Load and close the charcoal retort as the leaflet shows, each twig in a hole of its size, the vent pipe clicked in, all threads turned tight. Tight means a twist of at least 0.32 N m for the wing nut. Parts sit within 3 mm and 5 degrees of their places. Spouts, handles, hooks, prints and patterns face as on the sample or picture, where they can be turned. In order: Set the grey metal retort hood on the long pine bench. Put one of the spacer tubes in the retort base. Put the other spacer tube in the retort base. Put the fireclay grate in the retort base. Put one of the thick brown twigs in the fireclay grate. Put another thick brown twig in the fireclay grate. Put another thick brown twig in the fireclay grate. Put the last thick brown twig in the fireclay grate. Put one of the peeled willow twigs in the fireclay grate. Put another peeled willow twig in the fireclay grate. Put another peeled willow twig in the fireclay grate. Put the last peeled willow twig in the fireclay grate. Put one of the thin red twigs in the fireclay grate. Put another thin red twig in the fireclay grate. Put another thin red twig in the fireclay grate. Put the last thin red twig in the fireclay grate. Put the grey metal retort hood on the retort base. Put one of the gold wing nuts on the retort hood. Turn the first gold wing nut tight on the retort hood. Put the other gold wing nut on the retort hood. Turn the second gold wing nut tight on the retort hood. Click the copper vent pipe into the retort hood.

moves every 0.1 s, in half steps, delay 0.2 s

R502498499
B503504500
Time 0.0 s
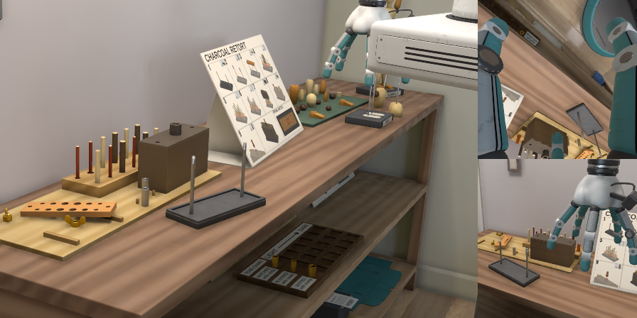C517 R573579688500600500436500423158t500410647i585472647m553573647r447573647l415472647e590436629

B510514500
B519527500
B527537500
B531542500
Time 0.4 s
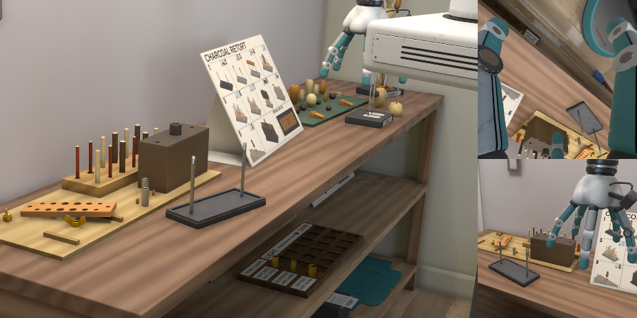C517 R570579688500600500436499423158t500410647i585472647m553573647r447573647l415472647e588436628

B530542500
B525535500
B517524500
B507510500
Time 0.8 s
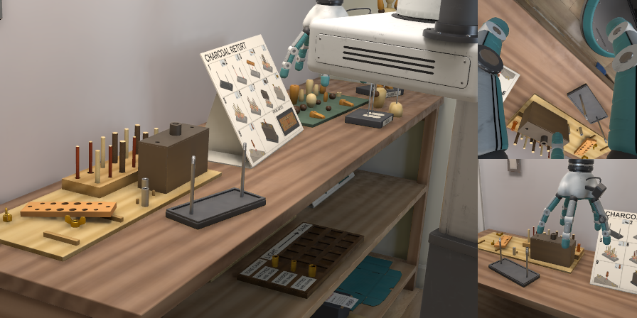C517 R547579682500600500436500423158t500410647i585472647m553573647r447573647l415472647e567436623

hold
hold
hold
hold
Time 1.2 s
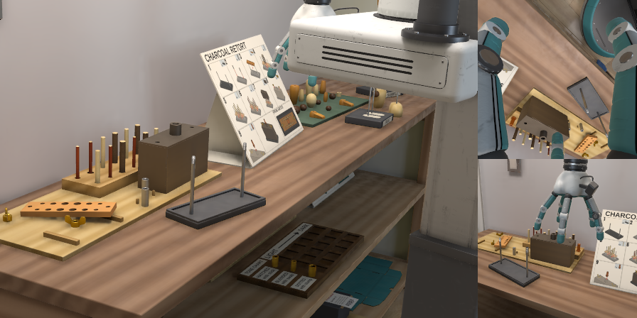C517 R543579680500600500436500423158t500410647i585472647m553573647r447573647l415472647e560435621

hold
hold
hold
hold
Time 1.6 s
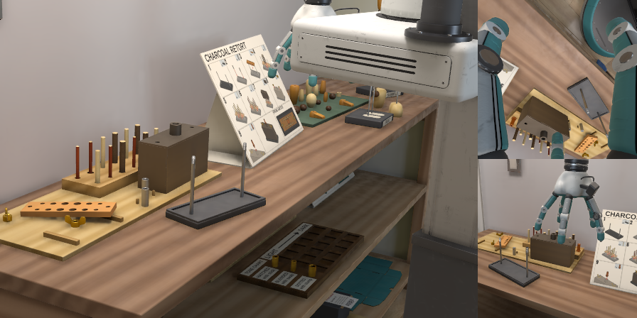C517 R542579681500600500436500423158t500410647i585472647m553573647r447573647l415472647e560436621

hold
hold
Re502506490
R501496497e504512485
R501496497e506514480
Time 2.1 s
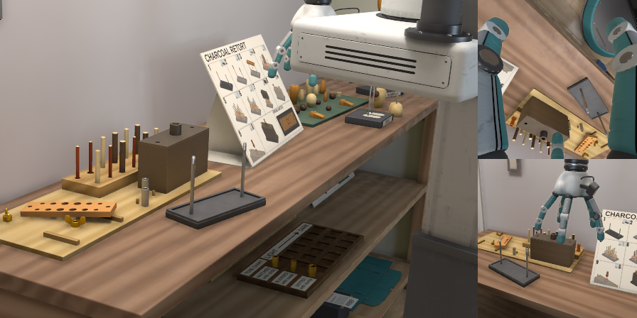C517 R543579681500600500436500423158t500410647i585472647m553573647r447573647l415472647e560436621

Re506516480
Re507520477
Re508522474
Re508524474
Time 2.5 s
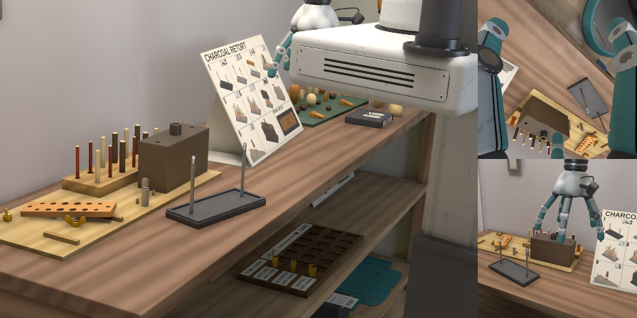C517 R542579680500600500436500423158t500410647i585472647m553573647r447573647l415472647e561439617

Re508526474
Re508528474
Re508528474
Re508528474
